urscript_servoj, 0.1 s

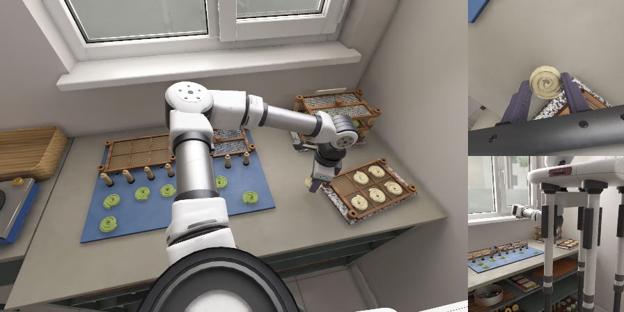R joints -8 97 102 111 87 76 17, 560 -332 826, -1 0 -100, 88 -47 -1, 43. Torso joints 615. Base. Head -10 50. Camera 246 -13 1401, 63 -11 -77, -18 -98 0
servoj([-0.1436, 1.6991, 1.7806, 1.9382, 1.5131, 1.3304, 0.2881])
rq_move(154)
set_torso([0.615])
set_base([0.000, 0.000, 0.0000])
set_head([-0.1762, 0.8783])

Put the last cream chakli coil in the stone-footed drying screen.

servoj([-0.0001, 1.6811, 1.7744, 1.7962, 1.5014, 1.3454, 0.3189])
rq_move(159)
set_base([0.000, 0.000, -0.0001])
